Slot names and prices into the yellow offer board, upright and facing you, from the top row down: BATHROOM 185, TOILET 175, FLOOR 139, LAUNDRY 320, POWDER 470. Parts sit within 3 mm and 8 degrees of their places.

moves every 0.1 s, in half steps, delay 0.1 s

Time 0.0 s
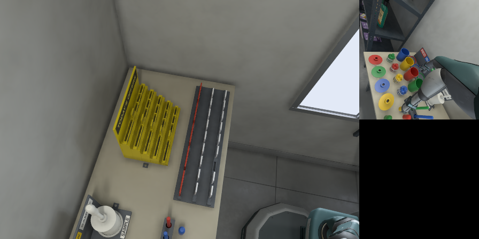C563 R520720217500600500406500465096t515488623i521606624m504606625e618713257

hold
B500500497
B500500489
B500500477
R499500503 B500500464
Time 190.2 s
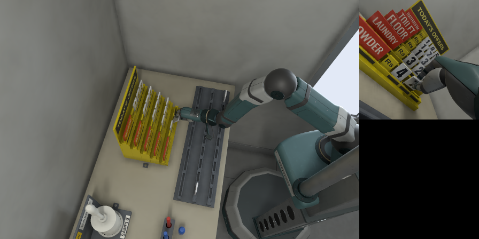C563 R507797406454584530418447521000t515539624i516555625m507545563e584685376

R489498501488500473500
R490498503488500473500
R490498503489500472500
R488500504490500473500t502511496
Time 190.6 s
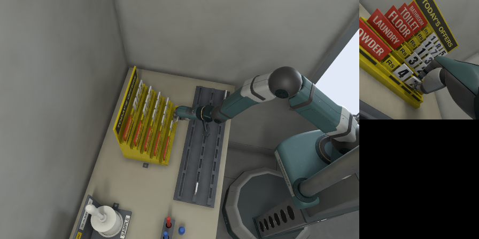C563 R505797406468592523410463524000t515539624i516555625m507545563e587681374

R486502503
R488504504498500496500
R492506506501500506500
R496508509502502508500
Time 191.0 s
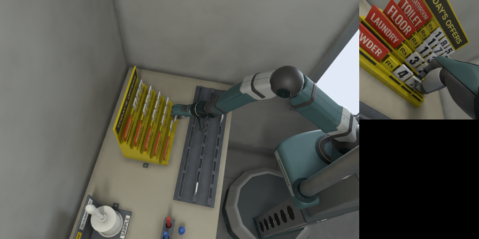C563 R503797406479596519407475525000t515540624i516555625m507545563e587680374

R499504507503502505500
R500500504502500504500
hold
hold
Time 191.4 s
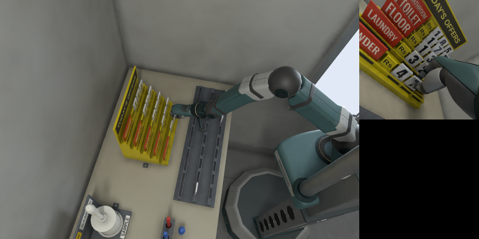C563 R503798408476595520408471526000t515540624i516556625m507545563e586681375

R499504503501500502500
R498508505502500504500
R498510505
R499508503t502507498i501493498
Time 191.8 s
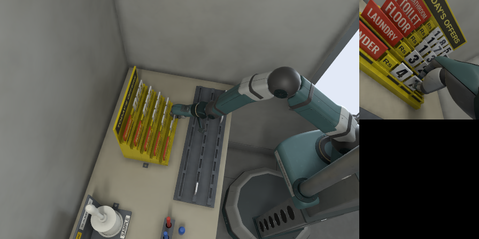C563 R502799408474594521408469525000t515540624i516556625m507545563e586682375

Rt501502499i501497499
R500500500t500499500i500501500
R500498500t500496500i500503499
R500496500t500495500i499504499
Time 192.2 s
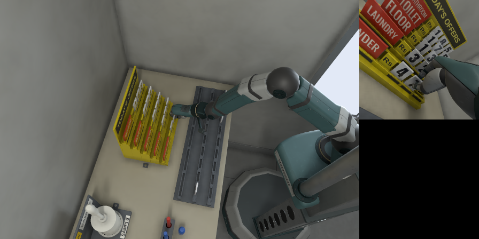C563 R502800409474594521408469525000t515539624i516557626m507545563e585683376

R500496500t501490500i499508500m500499505
R500494500t500493500i499505500m500499504
R500484500m500499507
R504472500t500499500
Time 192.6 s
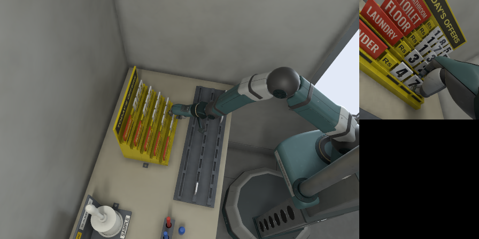C563 R502799409474594521408469525008t515531624i515564625m507544566e586683375

R525460500503500496500i500500501m500501504
R548454501506498494500m500500502
R579468503510496490500m499500502
R601490503514496488500m499500502
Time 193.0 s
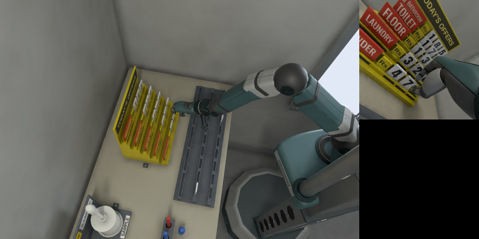C563 R507792409476594523408470524010t515530624i515565626m507544571e590675374

R613502503515494485500m500500502
R616504504515496485500
R616502506515496485500m500500501
R616504506514496484500
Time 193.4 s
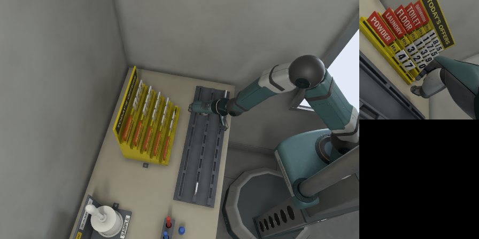C563 R529790409483593532405476518009t515530624i515564626m506543574e598667374

R607506504512498484500
R596510506510498488500
R578514506508500489500
R559518505506500490500
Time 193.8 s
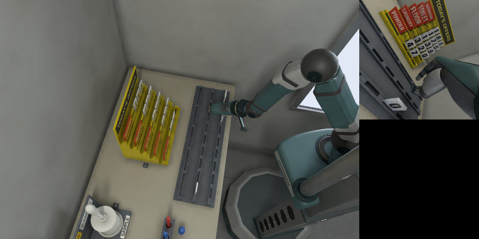C563 R551791410491591540402484514009t515530624i515564626m506543574e605662376

R539516504
R524512503503500496500
R513506502
hold
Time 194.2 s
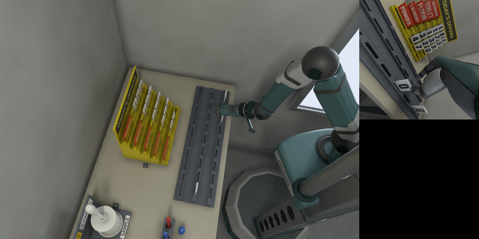C563 R560794411495590542402488514009t515530624i515564626m506543574e606662378

hold
hold
R500508500
R500518500t500504501i500493500
R500530500
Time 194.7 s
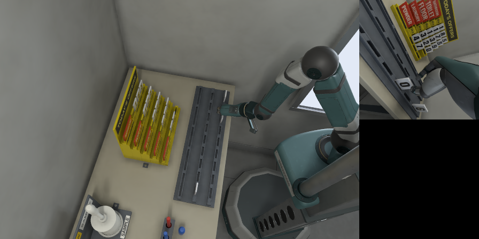C563 R560795411495590543402488514009t515530624i515564626m506543574e606663379

R500534500t500504500i501493499
R500528500t500506500i501493500
R500518500t500506500i501494500
Rt500505500i501494499
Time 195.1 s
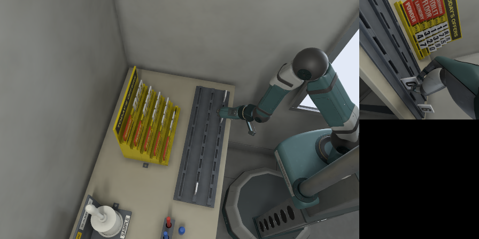C563 R560801411495590543402488514000t515534625i516556626m506543574e601668382

R500504500t501502499
Rt501506497i501492497m500500499
Rt501510496i502489496m500500497
Rt501512496i502488496
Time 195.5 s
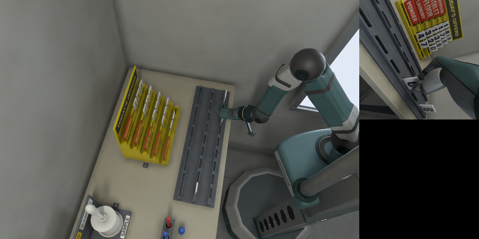C563 R560802411495590543402488514000t515536625i516553626m506543574e600669382

R502498499m500500497
R502488499m500500497
R500476500m500500497
R500456500
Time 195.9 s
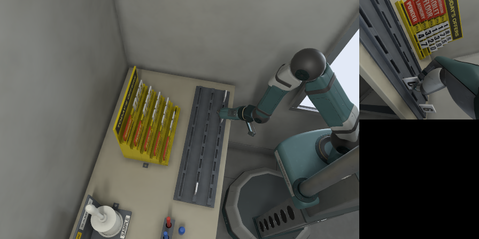C563 R560802411495590543402488514000t515537624i517553626m506544570e601668382

R498442501m500500497
R484428504500502504500
R465428507499502512500t502511497m500500497
R436456512500504521500
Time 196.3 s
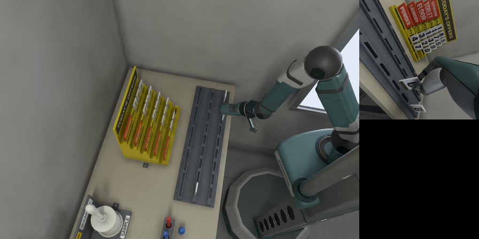C563 R559791411494590542402487514000t515537624i517553626m506544566e608660376

R411492516499504528500m500501497
R396516517498504530500
R396520517497504533500
R398520516497504533500
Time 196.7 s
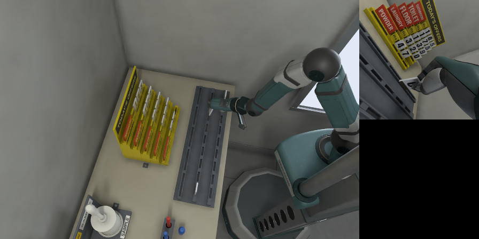C563 R543786414480589542406471517000t515537624i517553626m506544563e604663376

R402518516496502531500
R408520515497502529500
R420518511497500524500
R437516509498500517500
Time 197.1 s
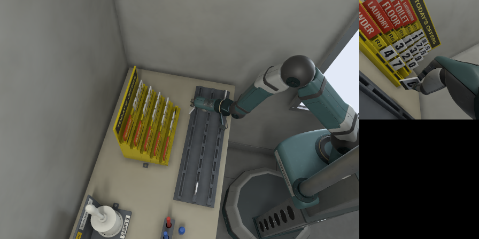C563 R522790418463584541414452520000t515537624i517553626m506545563e593675380

R450512508499500512500
R467510506499500507500
R480506504
R491504500
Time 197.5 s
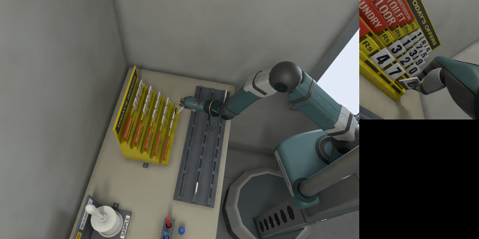C563 R511792419456580540419445521000t515537624i517553626m506545563e588683381

R497504499
R500504500501500502500
hold
hold
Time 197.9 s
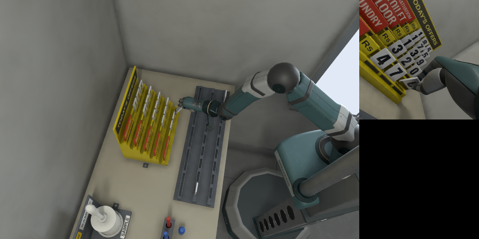C563 R510793420455580540419444521000t515537624i517553626m506545563e587684381

R502500499
hold
hold
R500506500499500503500
R498512501498502505500
